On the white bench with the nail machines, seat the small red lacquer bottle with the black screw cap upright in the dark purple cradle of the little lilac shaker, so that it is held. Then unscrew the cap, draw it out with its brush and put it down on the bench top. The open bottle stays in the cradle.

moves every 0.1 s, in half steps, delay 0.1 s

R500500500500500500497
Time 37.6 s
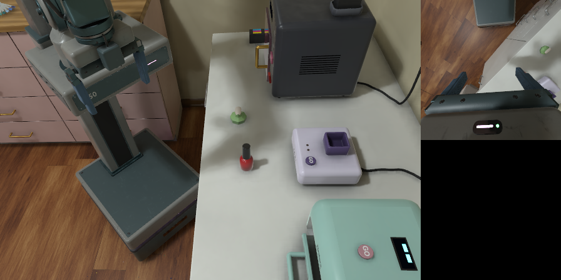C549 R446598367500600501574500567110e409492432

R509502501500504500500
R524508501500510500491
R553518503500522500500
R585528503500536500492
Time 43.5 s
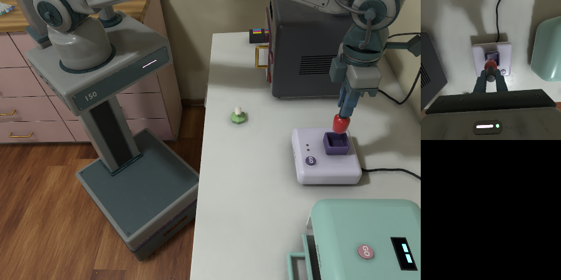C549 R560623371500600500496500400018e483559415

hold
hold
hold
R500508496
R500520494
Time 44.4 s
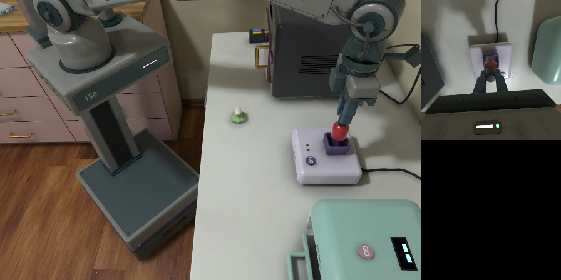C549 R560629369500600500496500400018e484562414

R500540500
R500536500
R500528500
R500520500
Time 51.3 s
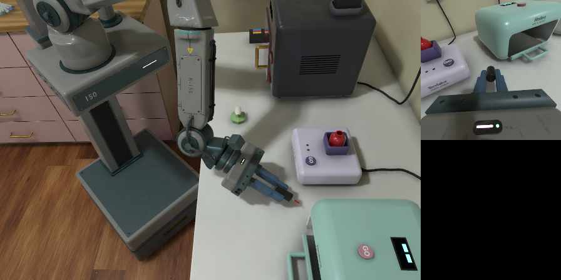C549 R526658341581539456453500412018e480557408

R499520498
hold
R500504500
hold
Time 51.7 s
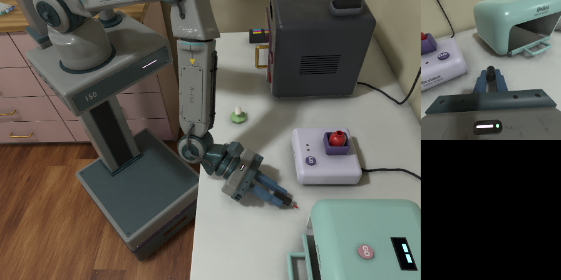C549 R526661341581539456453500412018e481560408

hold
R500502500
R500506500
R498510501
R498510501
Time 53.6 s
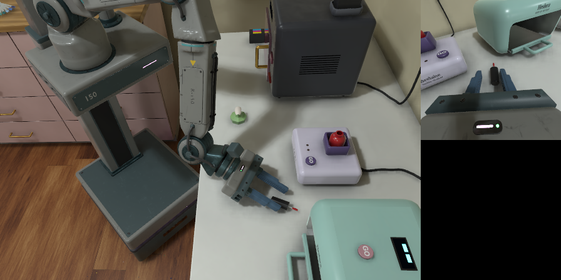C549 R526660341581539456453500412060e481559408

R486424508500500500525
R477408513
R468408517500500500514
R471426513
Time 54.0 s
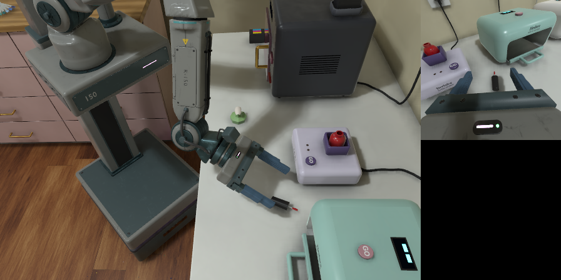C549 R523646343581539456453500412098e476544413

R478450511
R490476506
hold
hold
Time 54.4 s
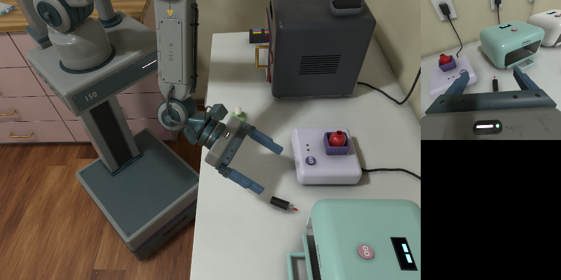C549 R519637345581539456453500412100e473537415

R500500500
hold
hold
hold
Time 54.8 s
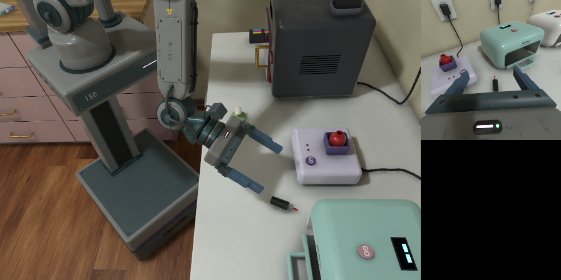C549 R519637345581539456453500412100e473537415

hold
hold
hold
hold
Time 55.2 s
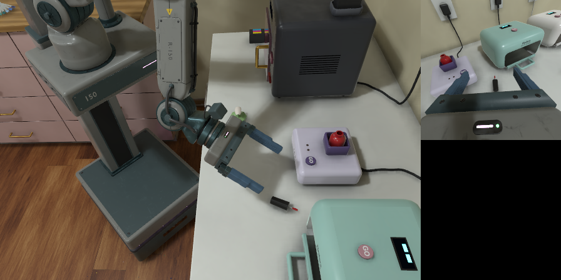C549 R519637345581539456453500412100e473537415

done
